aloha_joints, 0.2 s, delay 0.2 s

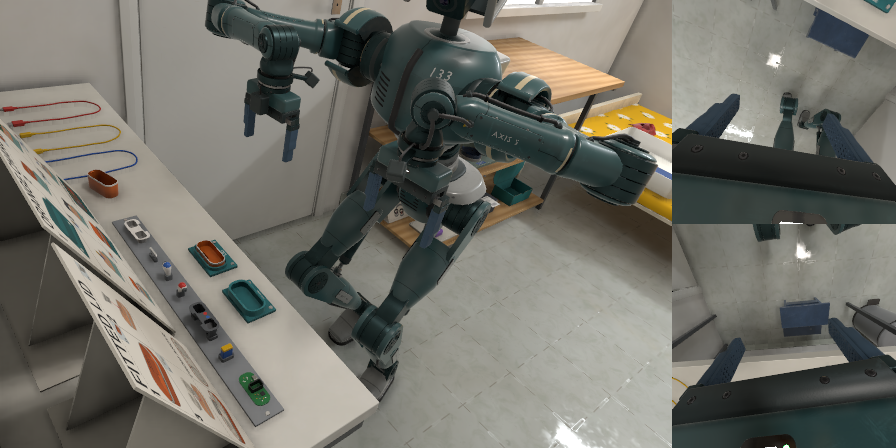R joints 96 41 -83 114 -81 98 -105, 393 -136 907, 0 0 -100, 0 100 0, 110. L joints 109 52 -93 106 105 -98 56, 430 225 947, 0 0 -100, 0 -100 0, 110. Torso joints 265. Base. Camera 1070 563 1429, -66 -47 -58, -67 72 17
[1.906, 0.901, -1.624, 1.859, 1.830, -1.711, 0.971, 1.00, 1.683, 0.710, -1.450, 1.996, -1.412, 1.711, -1.839, 1.00, 0.265, 0.000, 0.000, 0.000]

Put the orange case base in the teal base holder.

[1.906, 0.900, -1.623, 1.859, 1.831, -1.712, 0.972, 1.00, 1.683, 0.710, -1.450, 1.997, -1.411, 1.711, -1.839, 1.00, 0.265, 0.108, -0.019, 0.078]
